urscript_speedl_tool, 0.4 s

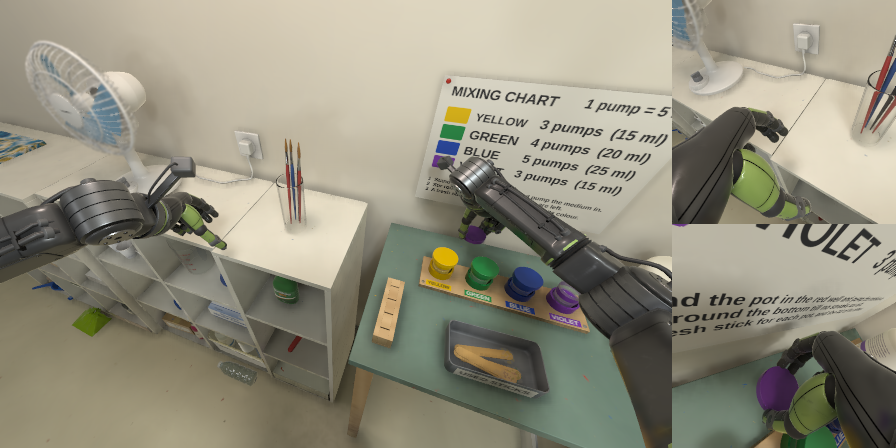R 355 491 495, -1 100 1, 94 1 33, 50, tips 15 13 125, 23 78 125, 5 79 125, -10 42 57, -22 42 52. L -245 382 393, 40 89 23, 51 0 -86, 80, tips 15 1 124, 24 -94 125, 6 -94 125, -10 -40 66, -21 -39 60. Base. Head 0 43. Camera 577, 0 68 73, 100 0 0

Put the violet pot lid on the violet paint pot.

speedl(in_tool([-0.197, 0.123, -0.055, -0.01, 0.01, -0.08]), a=5) # right
rq_move(163) # right
set_thumb([-0.002, 0.000, 0.000]) # right
set_index([0.000, 0.000, 0.000]) # right
set_middle([0.000, 0.000, 0.000]) # right
set_ring([-0.002, 0.003, -0.002]) # right
set_little([-0.001, 0.001, -0.003]) # right
speedl(in_tool([0.001, 0.001, 0.000, 0.00, 0.00, 0.00]), a=5) # left
rq_move(43) # left
set_thumb([0.000, 0.000, 0.000]) # left
set_index([0.000, 0.000, 0.000]) # left
set_middle([0.000, 0.000, 0.000]) # left
set_ring([0.000, 0.000, 0.000]) # left
set_little([0.000, 0.000, 0.000]) # left
set_base([0.000, 0.000, 0.000])
set_head([0.00, 0.00])
